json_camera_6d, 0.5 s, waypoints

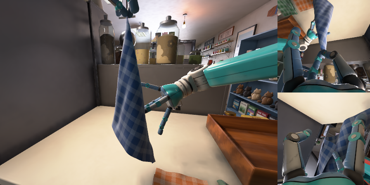R 22 55 366, -88 48 0, -3 -6 -100, 80, tips 0 -47 123, 90 0 114, 0 46 123, -96 0 109. L -31 -183 245, 22 79 58, -92 36 -14, 0, tips 0 -1 122, 75 0 122, 0 -8 126, -83 0 119. Base. Head 14 14. Camera 322, 0 -97 -25
{"right": {"position": [0.022, 0.055, 0.366], "rotation": [0.482, 0.873, -0.072, -0.034, -0.064, -0.997], "gripper": 0.080, "thumb": [0.000, -0.047, 0.123], "index": [0.090, 0.000, 0.114], "middle": [0.000, 0.046, 0.123], "ring": [-0.096, 0.000, 0.109]}, "left": {"position": [-0.031, -0.183, 0.245], "rotation": [0.314, 0.502, -0.806, -0.923, 0.359, -0.135], "gripper": 0.000, "thumb": [0.000, -0.001, 0.122], "index": [0.075, 0.000, 0.122], "middle": [0.000, -0.008, 0.126], "ring": [-0.083, 0.000, 0.119]}, "base": [0.000, 0.000, 0.000], "head": [0.248, 0.250]}

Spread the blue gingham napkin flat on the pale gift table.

{"right": {"position": [0.017, 0.059, 0.357], "rotation": [0.482, 0.873, -0.073, -0.035, -0.063, -0.997], "gripper": 0.081, "thumb": [0.000, -0.047, 0.123], "index": [0.093, 0.000, 0.111], "middle": [0.000, 0.047, 0.123], "ring": [-0.096, 0.000, 0.109]}, "left": {"position": [-0.031, -0.183, 0.245], "rotation": [0.314, 0.503, -0.805, -0.923, 0.360, -0.136], "gripper": 0.000, "thumb": [0.000, -0.014, 0.114], "index": [0.076, 0.000, 0.122], "middle": [0.000, 0.019, 0.109], "ring": [-0.085, 0.000, 0.117]}, "base": [0.000, 0.000, 0.000], "head": [0.248, 0.250]}
